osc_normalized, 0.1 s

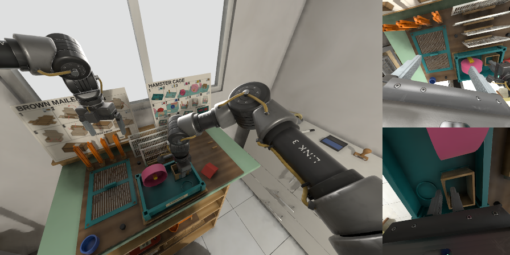R 498 21 908, 0 0 -100, 91 41 0, 20. L 553 308 1136, 0 0 -100, 0 -100 0, 110. Base. Camera 136 -4 1481, 78 -4 -63, -6 -100 0

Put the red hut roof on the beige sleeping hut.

[0.007, -0.022, 0.062, -0.001, 0.001, 0.014, 0.64, 0.000, 0.000, 0.000, 0.000, 0.000, 0.000, -1.00, 0.000, 0.000, 0.000]
